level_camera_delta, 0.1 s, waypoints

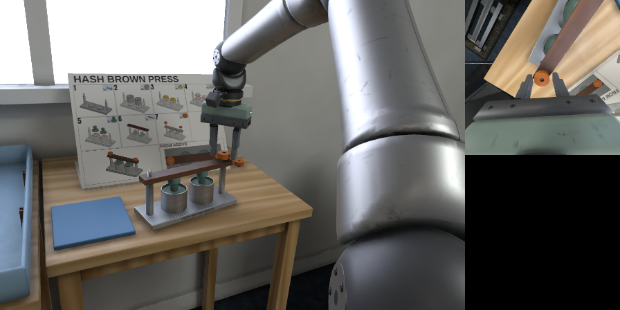R 2 295 786, 0 100 0, -96 0 27, 41. Base. Camera 421, 3 36 93, 100 -8 0

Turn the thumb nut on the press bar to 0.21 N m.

R501500500500445500500
